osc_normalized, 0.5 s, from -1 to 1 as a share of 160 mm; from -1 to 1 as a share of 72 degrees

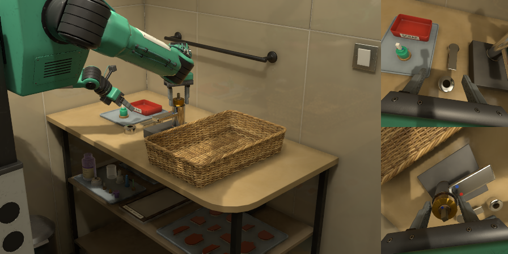R 689 60 147, -1 -1 -100, -92 40 0, 57. L 559 250 116, 71 -4 -71, -5 -100 1, 76. Base. Camera -595 -1286 771, 66 66 -37, 71 -71 0

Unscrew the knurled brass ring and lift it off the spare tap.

[0.001, 0.002, -0.003, -0.001, -0.006, -0.403, -0.04, 0.000, 0.000, 0.000, 0.000, 0.000, 0.000, -0.39, 0.000, 0.000, 0.000]
